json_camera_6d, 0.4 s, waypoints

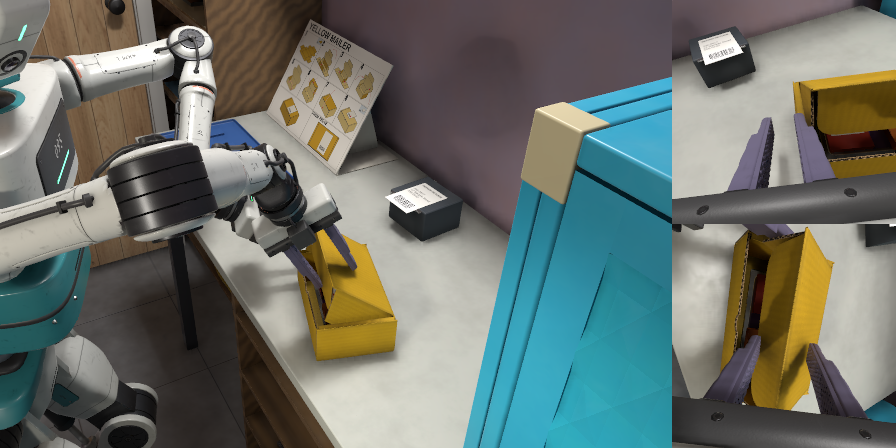R -5 79 1053, 40 60 69, 87 -47 -9, 56. L -40 25 1192, 82 35 45, 21 54 -81, 25. Base. Camera 780, 2 -83 -56
{"right": {"position": [-0.005, 0.079, 1.053], "rotation": [-0.272, -0.644, 0.715, 0.875, -0.475, -0.095], "gripper": 0.056}, "left": {"position": [-0.040, 0.025, 1.192], "rotation": [0.524, -0.766, -0.372, 0.212, 0.541, -0.814], "gripper": 0.025}, "base": [0.000, 0.000, 0.000]}

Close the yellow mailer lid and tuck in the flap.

{"right": {"position": [-0.004, 0.089, 1.058], "rotation": [-0.247, -0.649, 0.720, 0.907, -0.417, -0.065], "gripper": 0.060}, "left": {"position": [-0.042, 0.034, 1.199], "rotation": [0.551, -0.748, -0.369, 0.211, 0.554, -0.806], "gripper": 0.026}, "base": [0.000, 0.000, 0.000]}
